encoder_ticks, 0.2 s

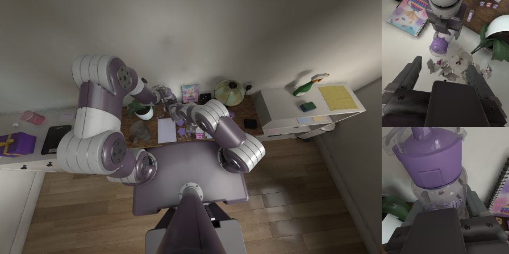R joints -36 77 51 29 27 -50 -12, 590 99 911, 92 24 -32, 25 -97 2, 71. L joints -9 5 56 101 1 -23 -159, 488 127 1090, 64 -9 -76, -16 96 -24, 94. Torso joints 883. Camera 0 -4 1733, 37 -4 -93, -11 -99 0
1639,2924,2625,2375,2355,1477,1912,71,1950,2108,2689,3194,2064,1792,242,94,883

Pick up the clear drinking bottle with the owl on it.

1683,2808,2775,2450,2207,1368,1936,61,1929,2102,2697,3207,2041,1784,255,94,883
